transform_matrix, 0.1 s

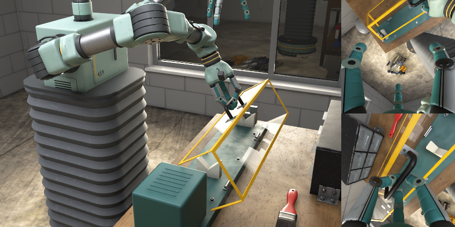R 535 75 1142, 47 0 -88, -88 0 -47, 0, tips 0 -3 144, 5 5 147, -5 5 147. L 428 278 1382, 0 0 -100, 0 -100 0, 142, tips 0 82 147, 71 -41 147, -71 -41 147. Camera 890 -1080 1650, -41 81 -41, 90 44 -2
right matrix: -0.003 -0.881 0.472 0.535 -1.000 0.001 -0.003 0.075 0.002 -0.472 -0.881 1.142; gripper: 0.000; thumb: 0.000 -0.003 0.144; index: 0.005 0.005 0.147; middle: -0.005 0.005 0.147
left matrix: 1.000 0.000 -0.001 0.428 0.000 -1.000 -0.001 0.278 -0.001 0.001 -1.000 1.382; gripper: 0.142; thumb: 0.000 0.082 0.147; index: 0.071 -0.041 0.147; middle: -0.071 -0.041 0.147

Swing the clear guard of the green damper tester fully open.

right matrix: -0.003 -0.899 0.439 0.588 -1.000 0.003 0.000 0.074 -0.002 -0.439 -0.899 1.148; gripper: 0.038; thumb: 0.000 0.018 0.130; index: -0.027 -0.015 0.117; middle: 0.028 -0.016 0.117
left matrix: 1.000 0.000 -0.001 0.429 0.000 -1.000 -0.001 0.278 -0.001 0.001 -1.000 1.382
